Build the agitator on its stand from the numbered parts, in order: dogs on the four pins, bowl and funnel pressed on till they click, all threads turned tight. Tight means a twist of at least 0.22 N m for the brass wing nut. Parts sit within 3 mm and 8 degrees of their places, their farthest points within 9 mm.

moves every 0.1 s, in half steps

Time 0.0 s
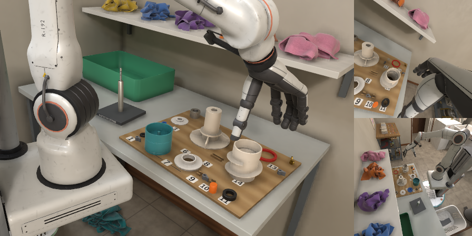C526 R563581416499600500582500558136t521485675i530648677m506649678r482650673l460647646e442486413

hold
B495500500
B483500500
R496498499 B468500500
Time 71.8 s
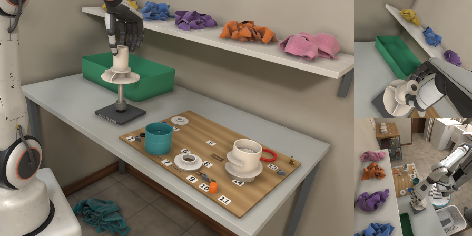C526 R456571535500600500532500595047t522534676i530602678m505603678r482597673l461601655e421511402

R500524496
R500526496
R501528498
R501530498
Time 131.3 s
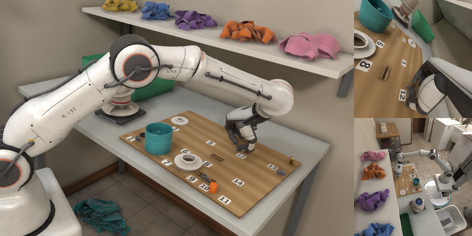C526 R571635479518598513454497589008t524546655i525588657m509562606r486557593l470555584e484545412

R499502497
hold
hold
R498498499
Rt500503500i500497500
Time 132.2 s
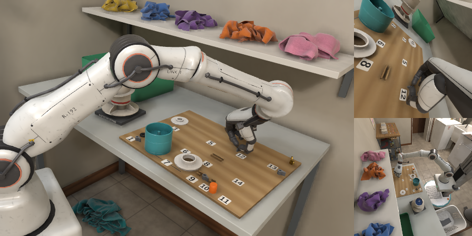C526 R571635479518598513454497589000t524551655i526581657m509562606r486557593l470555584e484545412

Ri500494500
Rt500499500i500499500
Rt501501499i501497498m500500499r500500499l500500499
Rt501503498i501496497m500499495r500500496l501500496
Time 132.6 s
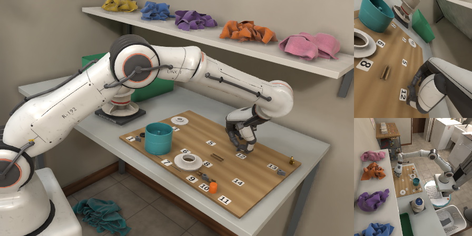C526 R571635479518598513454497589000t525551655i526580657m509562605r486557593l470555584e484545412

Rr500500496
Rt500505498i500495498m500500495r500500496l501501496
Rm500500495r500500496l501501496
Rr500501496
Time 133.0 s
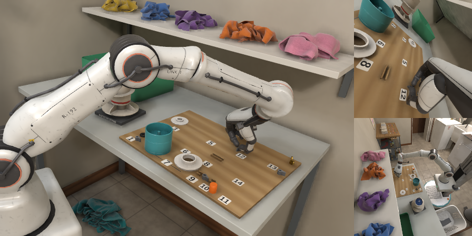C526 R571635479518598513454497589000t524551655i526579657m509561598r486557587l470556578e484545412

Rm500500496r500501496l500501497
Rm500500496r500501496l500501497
hold
R498494499m500501497r499501497l500501498
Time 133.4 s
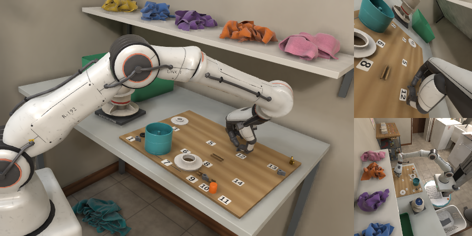C526 R571635479518598513454497589000t524551655i526579657m509561593r486558583l470557575e484545412

R498490499
R497480503m500502498r499502498l500501499
R491472507
R474464524
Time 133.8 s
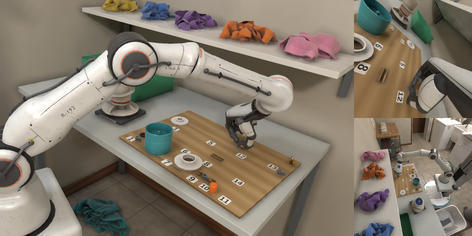C526 R570631480518597513454497589000t524551655i526579657m509564591r485559581l469559574e483543412

R456458543
R439456560
R430458568
R425460570500498500500
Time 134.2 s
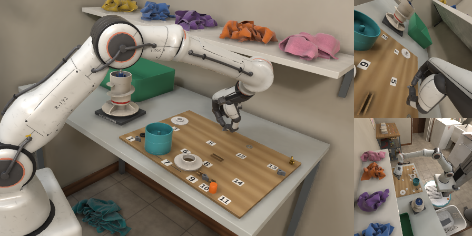C526 R557622494518598512454497589000t524551655i526579657m509564591r485560581l469559574e474536416

R422460567
R417460561502498501500
R414460558502498501500
R414460553
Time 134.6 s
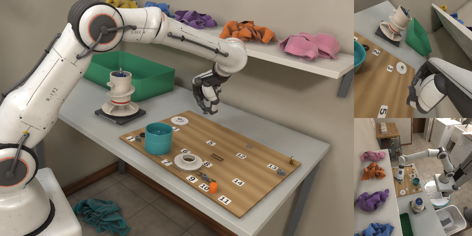C526 R539614508519597513453497588000t524551655i526579657m509564591r485560581l469559574e463528418

R413460551502498501500
R411458550
R410460547501498503500
R409460545501496503500
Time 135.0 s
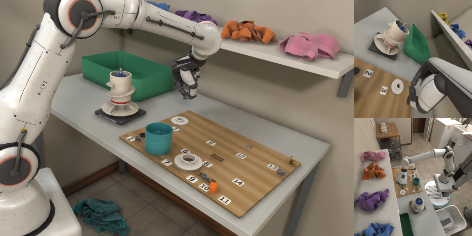C526 R519605519518597513452497588000t524551655i526579657m509564591r485560581l469559574e452522418

R409460545
R407458542500498500500
R407458542
R406460540502498501500
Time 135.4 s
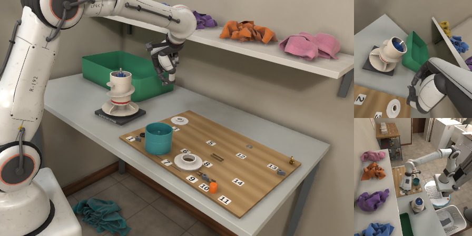C526 R499597529519597513451498587000t524551655i526579657m509564591r485560581l469559574e442518417

R405460537
R403458532502498501500
R404460528
R402460523502496501500
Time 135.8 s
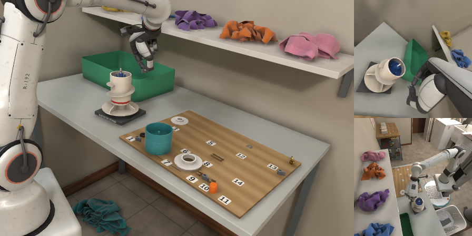C526 R478588536519597513450498586000t524551655i526579657m509564591r485560581l469559574e433515415

R401462519
R400468516
R406480512
R429500508
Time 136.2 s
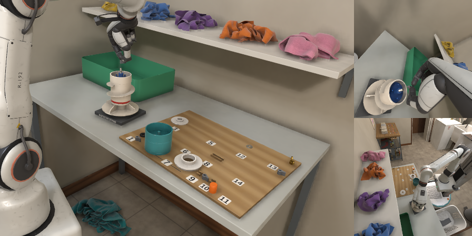C526 R457583540519597514449498586000t524551655i526579657m509564591r485560581l469559574e426513410

R456516505
R478520500
R494514500
hold
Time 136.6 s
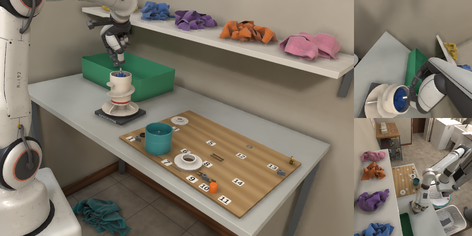C526 R453587541519597514449497586000t524551655i526579657m509564591r485560581l469559574e425513410

hold
hold
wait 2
R501498496
R502498494
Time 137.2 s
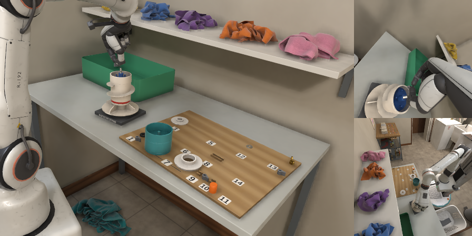C526 R453587541518597514449497586000t524551655i526579657m509564591r485560581l469559574e425513410

hold
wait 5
R500500496
R496502492
R495504490498500499500
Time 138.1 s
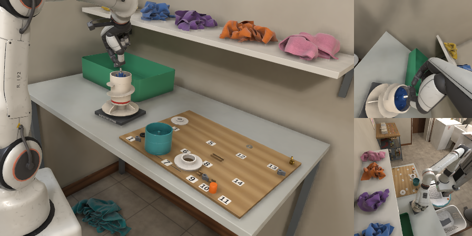C526 R453587540518597514449497586000t524551655i526579657m509564591r485560581l469559574e425513409

R495504490
R495506492
R495506490497498501500
R496506492
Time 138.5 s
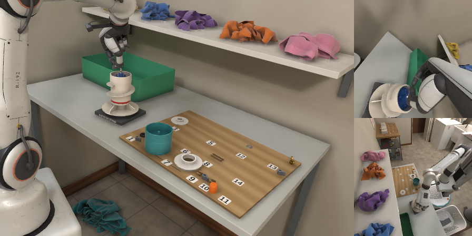C526 R451589538518598513448499586000t524551655i526579657m509564591r485560581l469559574e425512409

R498506493498500499500
R498508495
R499508497
R501510498
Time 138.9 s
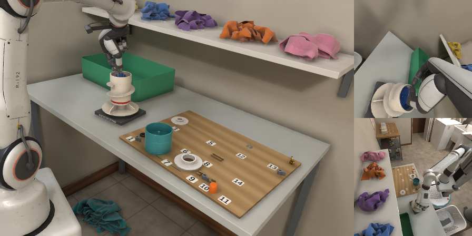C526 R451591538519598512448499586000t524551655i526579657m509564591r485560581l469559574e424512409

R501510498
R501510496
R499510497
R499510497
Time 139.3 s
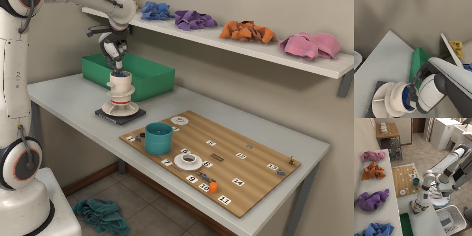C526 R451594538518598512448499586000t524551655i526579657m509564591r485560581l469559574e425513409

R501510498
R501508498
R501508498
R500508496
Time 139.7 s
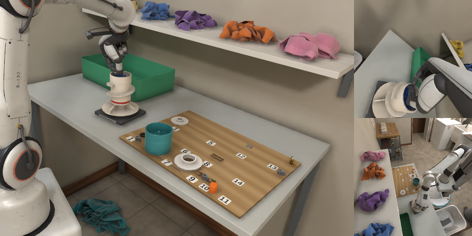C526 R451595538518598512448499586000t524551655i526579657m509564591r485560581l469559574e425513409

R501498498
R501496498
hold
hold
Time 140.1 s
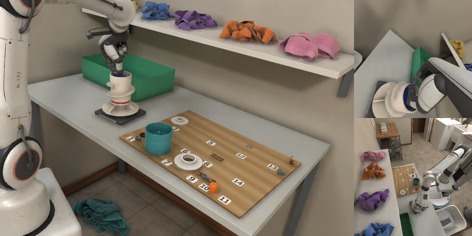C526 R451595538518598512448499586000t524550655i526579657m509564591r485560581l469559574e425513409

hold
Rt501506497i501497499m500500499r500501499
Rt500504498i500498499r500501500
R500498496t500501500i500499500m500500501r500499500
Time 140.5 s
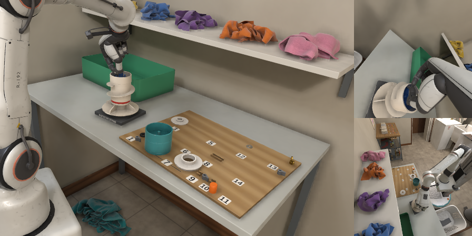C526 R451595538518598512448499586000t524551655i526579657m509564590r486560581l469559573e425513409

Rt500499500i500501499m500500501r500499500
Rt500498500
Rt500497500i500502500
Rt501500500i499503501m500498504r500500504l501498503
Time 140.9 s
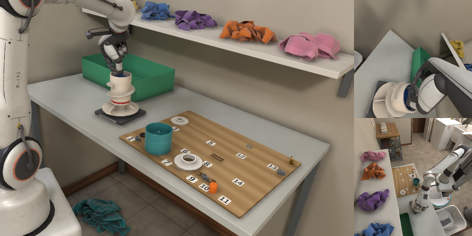C526 R451595538519598512448499586002t524548655i526581657m509564591r486559581l469559574e425513409

R501494498i499502500m500499508r500499505l501497505
R501484498m500499505l501497504
R501472498t500501500m500500503r500499503l501498504
R499462497m499500503r500500503l500500502
